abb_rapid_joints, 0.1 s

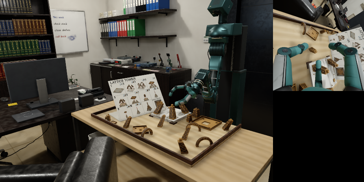R joints -14 15 130 -8 -89 108, 554 -11 196, 60 -59 -54, -58 -78 23, 67, tips 0 -42 152, 36 21 153, -36 21 153. Torso joints 588. Base. Camera 1526 736 594, -64 -72 -26, -74 67 -4
MoveAbsJ [-13.5,15.1,129.5,-8.4,-88.8,107.7], vmax, fine, tool0;
g_MoveTo 66.8;
Set_thumb [0.0,-41.7,152.3];
Set_index [36.1,20.8,152.7];
Set_middle [-36.2,20.9,152.7];
Set_torso [588.4];
Set_base [0.0,0.0,0.0];

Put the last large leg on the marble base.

MoveAbsJ [-16.7,18.0,120.5,-7.4,-82.1,98.8], vmax, fine, tool0;
g_MoveTo 66.9;
Set_thumb [0.0,-41.8,152.3];
Set_index [36.4,20.5,152.6];
Set_middle [-36.4,20.4,152.8];
Set_base [-0.3,0.0,0.0];
